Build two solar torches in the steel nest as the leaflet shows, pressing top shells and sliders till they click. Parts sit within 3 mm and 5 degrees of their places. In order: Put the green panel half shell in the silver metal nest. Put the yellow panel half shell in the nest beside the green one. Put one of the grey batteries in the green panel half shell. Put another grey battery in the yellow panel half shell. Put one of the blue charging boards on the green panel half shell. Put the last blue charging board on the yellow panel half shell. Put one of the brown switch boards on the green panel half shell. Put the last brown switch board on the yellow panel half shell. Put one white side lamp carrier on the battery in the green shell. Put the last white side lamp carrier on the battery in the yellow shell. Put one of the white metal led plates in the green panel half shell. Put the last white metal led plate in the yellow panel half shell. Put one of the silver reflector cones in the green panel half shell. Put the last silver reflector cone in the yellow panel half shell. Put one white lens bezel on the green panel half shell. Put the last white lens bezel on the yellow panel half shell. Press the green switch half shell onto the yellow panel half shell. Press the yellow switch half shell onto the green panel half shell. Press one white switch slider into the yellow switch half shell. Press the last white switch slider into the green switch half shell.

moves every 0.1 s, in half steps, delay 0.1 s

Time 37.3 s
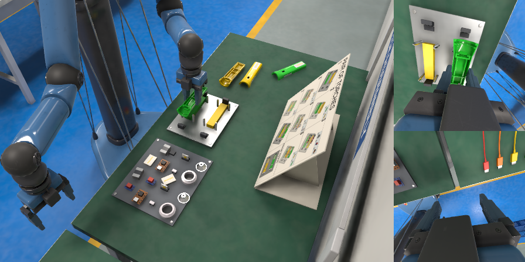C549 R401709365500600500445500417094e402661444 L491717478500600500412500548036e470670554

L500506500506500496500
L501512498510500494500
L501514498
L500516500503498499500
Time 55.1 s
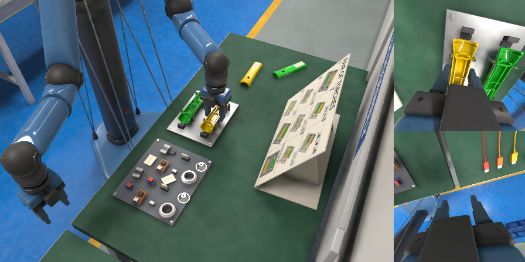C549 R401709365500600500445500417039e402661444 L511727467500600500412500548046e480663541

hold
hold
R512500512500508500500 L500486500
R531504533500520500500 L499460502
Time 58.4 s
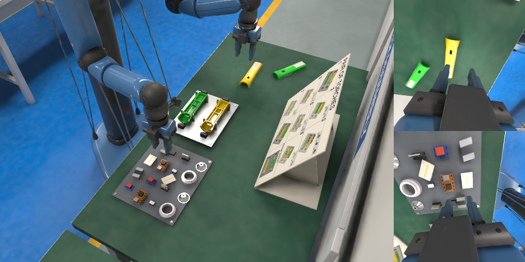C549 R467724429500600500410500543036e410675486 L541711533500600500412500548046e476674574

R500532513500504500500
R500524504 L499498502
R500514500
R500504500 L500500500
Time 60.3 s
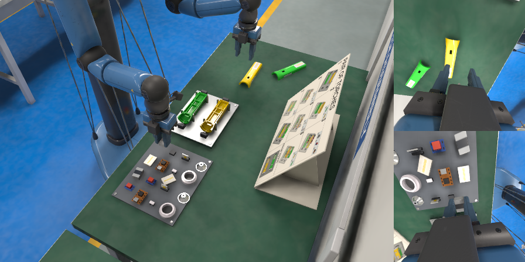C549 R468717434500600500411500546022e410675487 L541711533500600500412500548046e476674574

R540488577
R543498586501502498500
R544504588
R544506588
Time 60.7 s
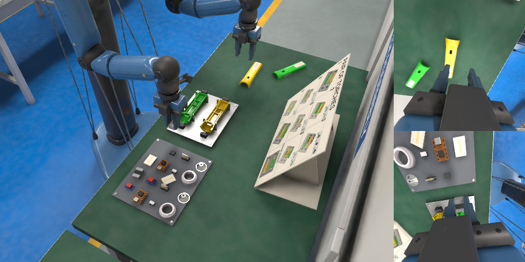C549 R477715451500600499411500546022e409675490 L541711533500600500412500548046e476674574

R545506589
R546506587
R544506584
R541504580
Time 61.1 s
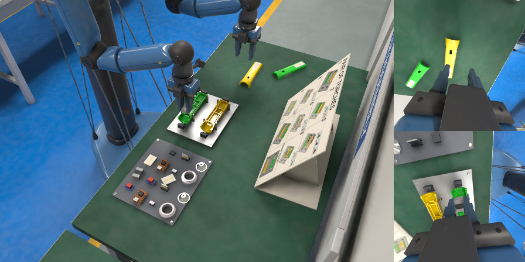C549 R486716468500600499411500546022e411675491 L541711533500600500412500548046e476674574

R533502565502502501500
R523502545
R511502523
R504500506501500498500
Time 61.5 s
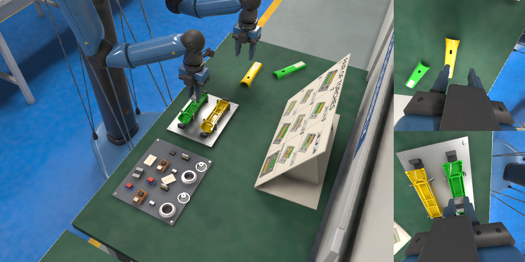C549 R493717483500600500412500547022e416675492 L541711533500600500412500548046e476674574

hold
hold
R507506512
R515512525
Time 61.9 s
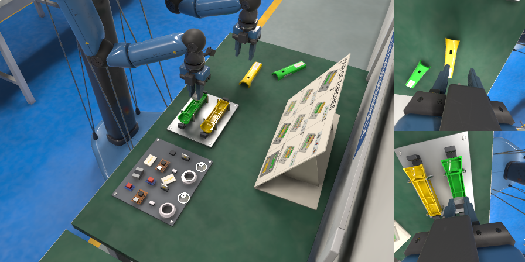C549 R494717484500600500412500547022e416674492 L541711533500600500412500548046e476674574

R513512524
R507512517
R505512509
R503512504
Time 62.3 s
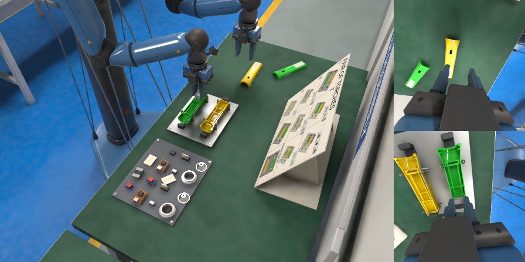C549 R496720488500600500412500547022e417674493 L541711533500600500412500548046e476674574

R499512502
R499512502
R500508500
hold
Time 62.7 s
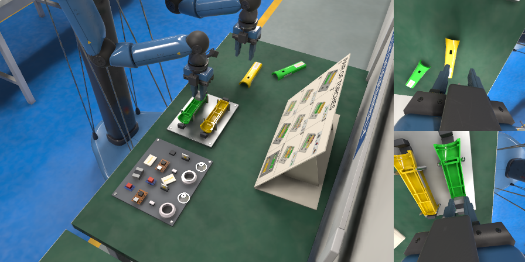C549 R497723489500600500412500547022e417674493 L541711533500600500412500548046e476674574

R500500500
hold
R500500500
R500504500
R500508500
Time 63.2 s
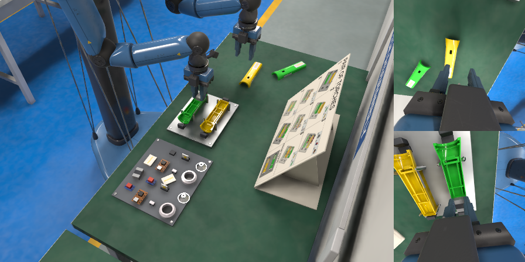C549 R497723489500600500412500547022e417674493 L541711533500600500412500548046e476674574

hold
hold
hold
R500500500500500500513
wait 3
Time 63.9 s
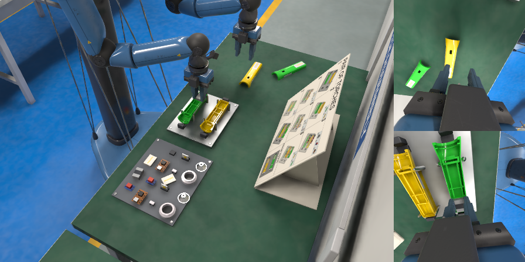C549 R497724489500600500412500547022e417674493 L541711533500600500412500548046e476674574

hold
hold
R496484498
R495460493
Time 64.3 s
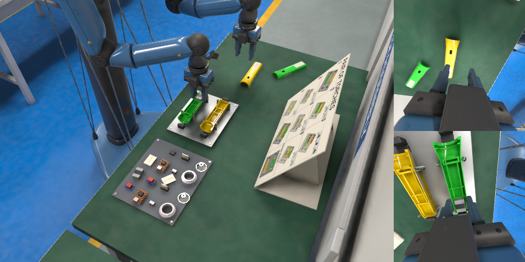C549 R497724488500600500412500547035e417674493 L541711533500600500412500548046e476674574

R484454474500498500500
R466466443
R450482420500496500500
R446494411500494500500
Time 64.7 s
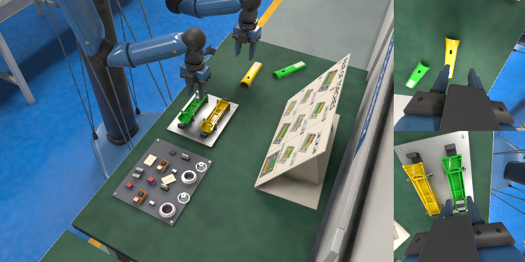C549 R491716480501600500411500546035e413675491 L541711533500600500412500548046e476674574

R445502408499494502500
R445504408
R445504408497496501500
R446504407497494501500
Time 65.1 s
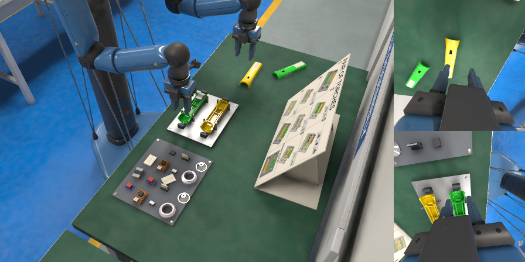C549 R480716462500600501410500543035e408675491 L541711533500600500412500548046e476674574

R446504407500494500500
R446504407500496500500
R444502406497496501500
R444502406497494501500
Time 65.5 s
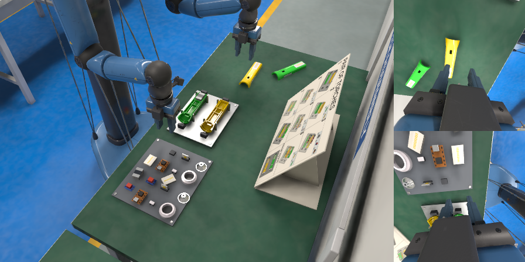C549 R468716442501600501408500539035e407675490 L541711533500600500412500548046e476674574

R446504407497494501500
R446502407497496501500
R445504408499496502500
R446508409499494502500
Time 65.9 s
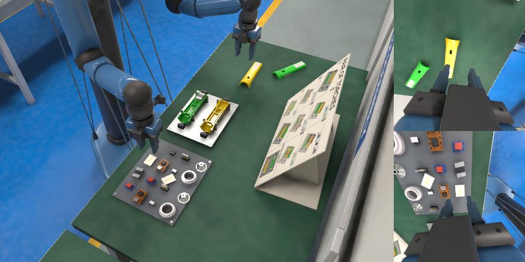C549 R454717419501600500407501536035e409675482 L541711533500600500412500548046e476674574

R458520426
R476534457
R491534482
R498516495
